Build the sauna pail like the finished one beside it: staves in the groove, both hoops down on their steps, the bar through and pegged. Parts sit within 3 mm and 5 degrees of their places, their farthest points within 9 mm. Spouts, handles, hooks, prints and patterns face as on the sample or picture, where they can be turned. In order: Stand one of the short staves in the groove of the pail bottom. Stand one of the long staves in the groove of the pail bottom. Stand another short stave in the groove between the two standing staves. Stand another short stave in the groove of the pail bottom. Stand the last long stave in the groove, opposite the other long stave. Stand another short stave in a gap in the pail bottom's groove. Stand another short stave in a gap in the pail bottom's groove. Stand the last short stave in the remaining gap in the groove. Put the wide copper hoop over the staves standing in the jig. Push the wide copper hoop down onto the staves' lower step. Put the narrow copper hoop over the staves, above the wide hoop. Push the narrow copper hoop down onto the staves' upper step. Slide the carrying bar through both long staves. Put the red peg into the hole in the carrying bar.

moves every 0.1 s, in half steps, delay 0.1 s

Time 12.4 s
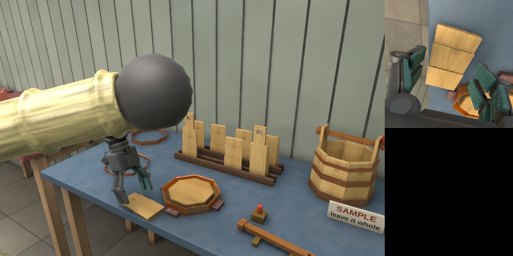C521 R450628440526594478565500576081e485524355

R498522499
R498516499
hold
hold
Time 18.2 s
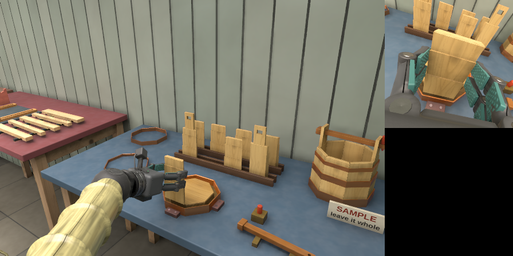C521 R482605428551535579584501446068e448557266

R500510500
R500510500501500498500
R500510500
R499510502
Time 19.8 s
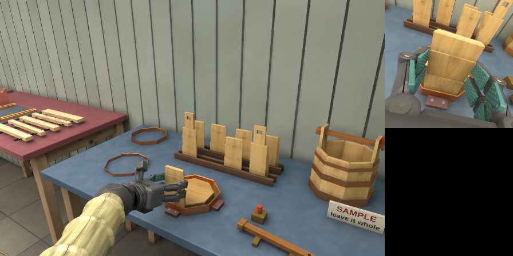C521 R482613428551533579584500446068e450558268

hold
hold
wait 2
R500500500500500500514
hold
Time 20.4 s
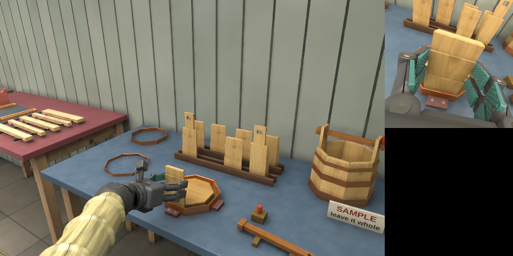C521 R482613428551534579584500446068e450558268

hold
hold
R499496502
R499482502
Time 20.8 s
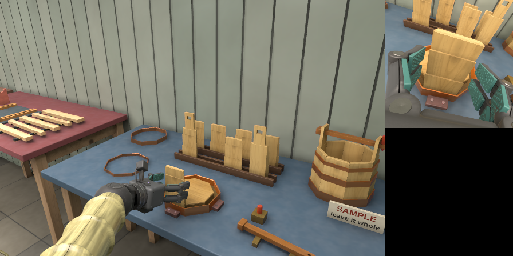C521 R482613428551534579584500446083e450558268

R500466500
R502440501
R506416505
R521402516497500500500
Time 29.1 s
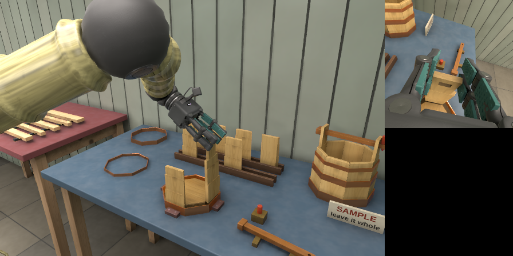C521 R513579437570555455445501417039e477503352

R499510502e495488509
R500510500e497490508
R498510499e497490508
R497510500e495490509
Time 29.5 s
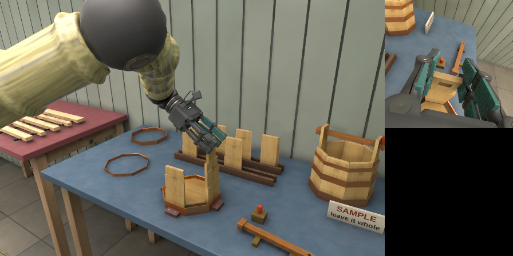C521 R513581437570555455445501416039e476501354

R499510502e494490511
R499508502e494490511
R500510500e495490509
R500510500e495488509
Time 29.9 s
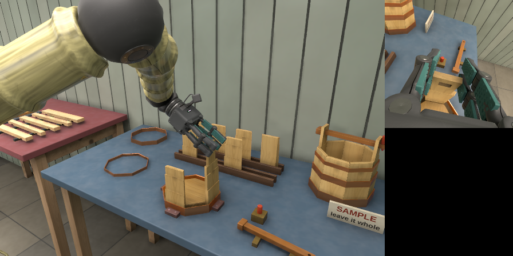C521 R513584437570555455445501416039e475498356

R500500500e500500500
R499500502
hold
hold
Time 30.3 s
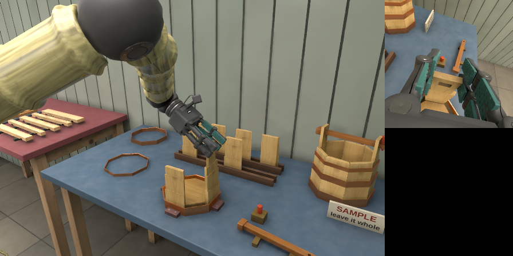C521 R513584437570555454445501417039e475498357

hold
hold
R500500500502500501514
hold
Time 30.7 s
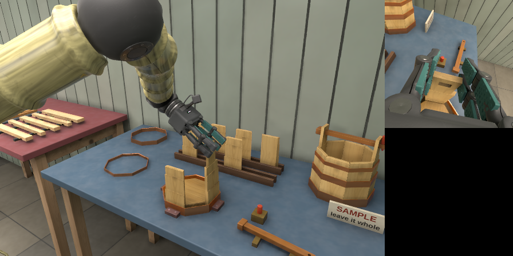C521 R513584437570555454445501417039e475498357

hold
hold
hold
R500488500e492484504
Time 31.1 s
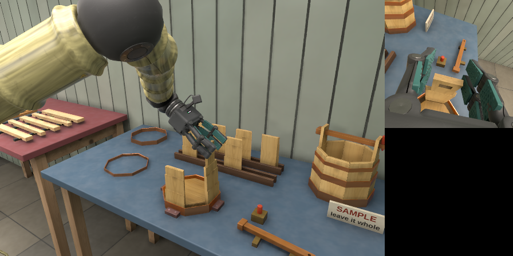C521 R513585437570556455445501416054e475498356

R499472502e478458508
R497448500e473450502
R497428500
R504430505502500504500
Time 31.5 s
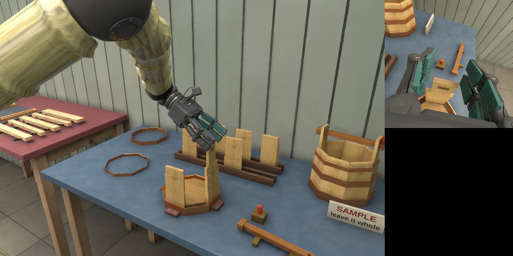C521 R513576438570556455445501416054e471491357

R508448516504500508475
R514476534509500515500
R522506550513500523500
R532532566519500530500
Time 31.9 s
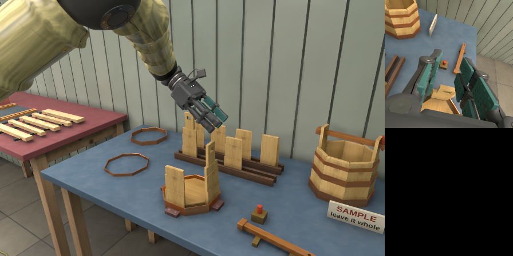C521 R515568443564564458445501416028e469487355

R540546582526500538500
R541552593530500543500
R543554597531498545500
R543554597531498545500
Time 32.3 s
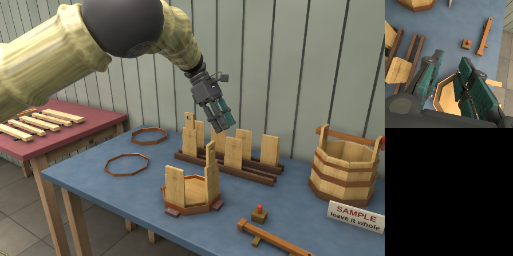C521 R524577461541587472445500417029e475497362

R543552597530498543500
R538548588528498539500
R530540572523500533500
R522528553519500525500
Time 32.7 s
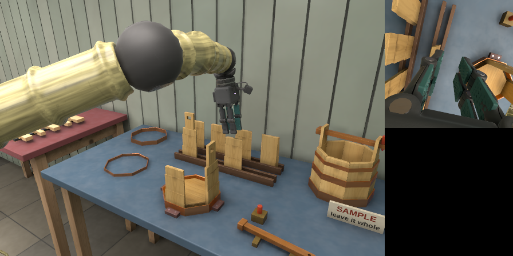C521 R533588481511599491445499416029e481513374

R516520538513500515500
R508512522508500509500
hold
hold
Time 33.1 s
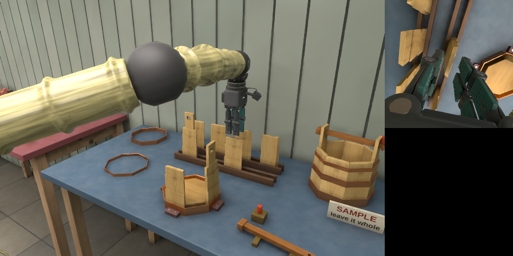C521 R536592488500600499445499416029e482522381

hold
hold
hold
R498502499
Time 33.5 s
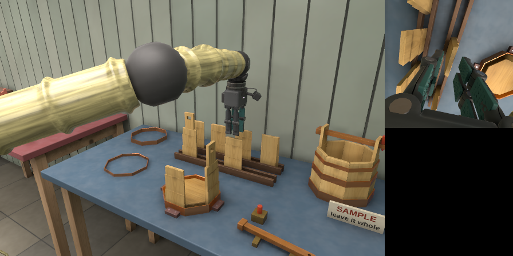C521 R536592488500600500445500416029e482522381

R498512499
R497524498e505518494
R497534498
R500538497
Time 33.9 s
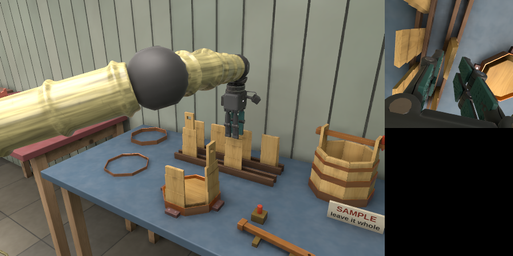C521 R536596487500600500445500416029e483524380

R497534500
R496524502
R499512502
R500502500501500498471
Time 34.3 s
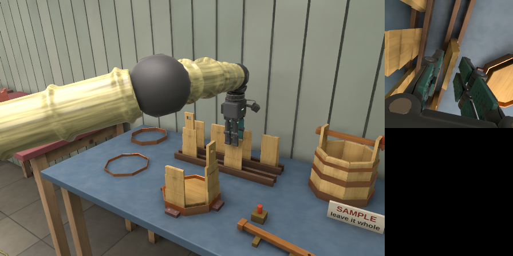C521 R535602487500600500445500416029e484527380

hold
hold
R499496502
hold
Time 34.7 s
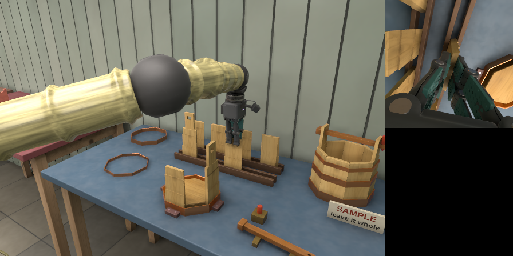C521 R536602487500600500445501416008e484528380

hold
hold
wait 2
R500482500
R498466499
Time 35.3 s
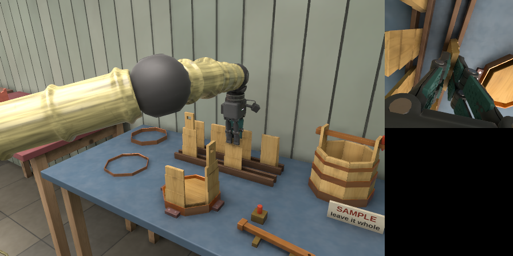C521 R536602487500600500445501416008e484527380

R499456492500498500500
R502458481500496500500
R506472459499490502500
R510488435499486502500
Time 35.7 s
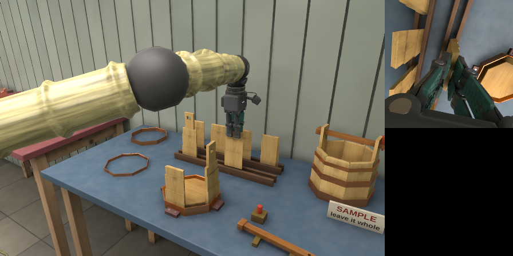C521 R536594485501600501447501415008e483524377

R516494408500480500500
R518494392500476500500
R517492384500474500500
R510492383499472502500
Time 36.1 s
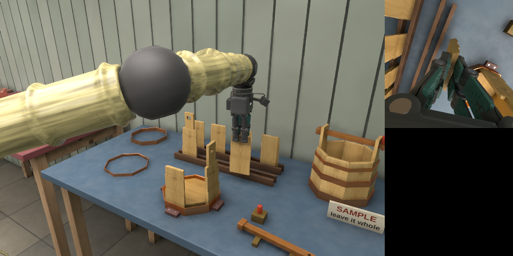C521 R539592470501600500457501410008e484522359

R494490384499470502500
R473490388499468502500e484508384
R442490402499468502500e480512388
R420488417499468502500e474510391
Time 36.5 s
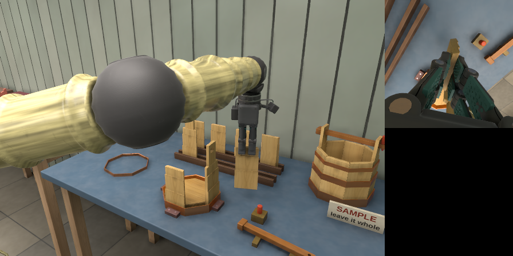C521 R538590440501600501482501402008e482523334

R404490435499470502500
R395490449499472502500
R396494457499472502500
R405498469499476502500
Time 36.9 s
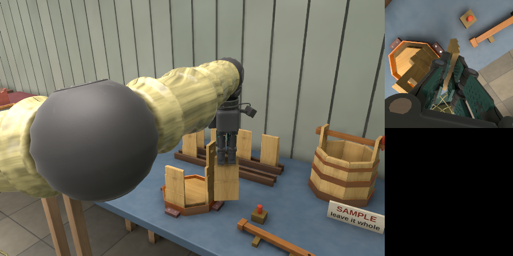C521 R518589425501600501505501400008e475525312

R424506497499482502500
R442516523499488502500
R465520536499494502500
R483516532e513506525
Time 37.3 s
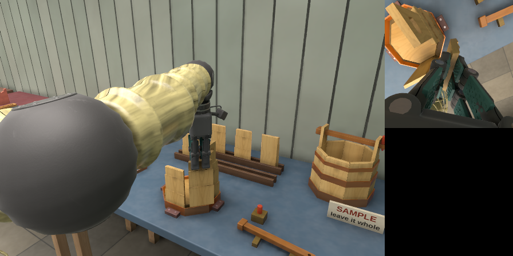C521 R501590423501600501519500402008e473526306

R492508517e507506513
R496502505502500501500
R499498502
hold
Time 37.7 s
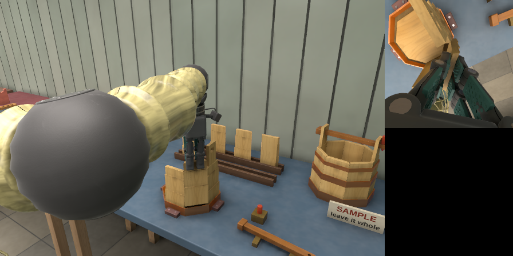C521 R499593427500600501520501402008e474526309

hold
hold
R499500502
R498504506
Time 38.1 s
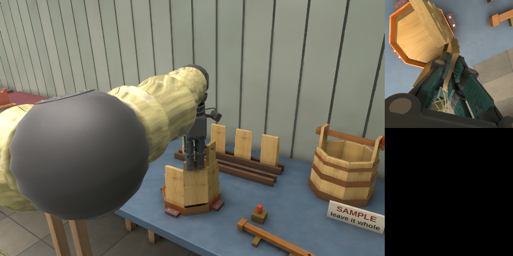C521 R499593427500600501520501402008e475526309

R498506509
R498506509498500499500
R499506507
R498508506
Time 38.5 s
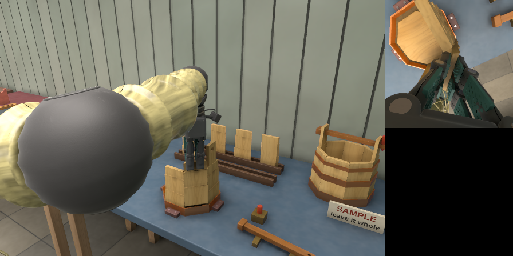C521 R499594429500600500520500402008e475526311

R498508506
R499510504
R498510503
R499510502
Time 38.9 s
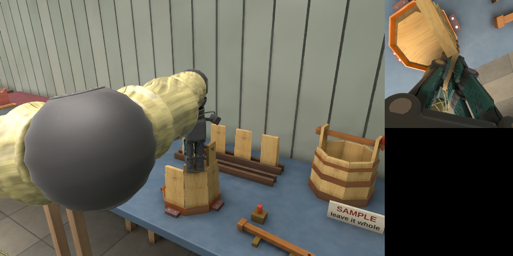C521 R499596429500600500520500402008e476526312

R499508502
R499510502
R497510500
R497510500
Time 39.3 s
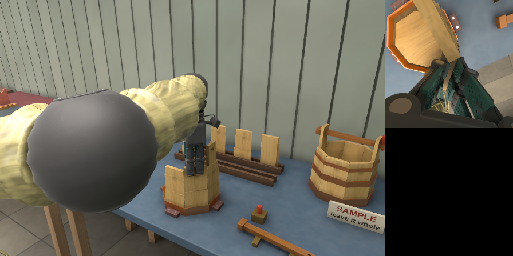C521 R499599430500600500520500402008e476527312

R500510500
R500510500
R499510502
R499510502
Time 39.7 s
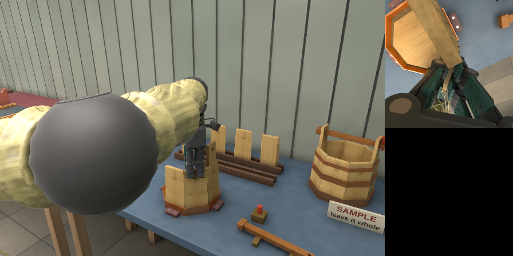C521 R499601430500600500520500402008e476527312

R499510502
R499500502
hold
R500500500
